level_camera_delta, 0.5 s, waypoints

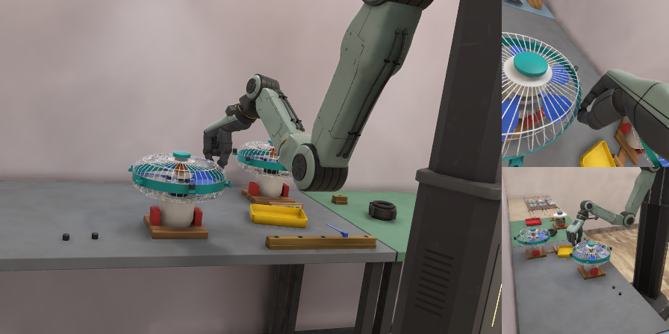R -62 303 1469, 0 100 0, -72 0 70, 0, tips 20 43 148, 22 70 150, 8 52 84, -14 48 75. Base. Camera 466, 2 20 98, 99 -12 0

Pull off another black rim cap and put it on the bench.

R500494499500501500500t503519493i503480493m500500492r500502494 B500500500
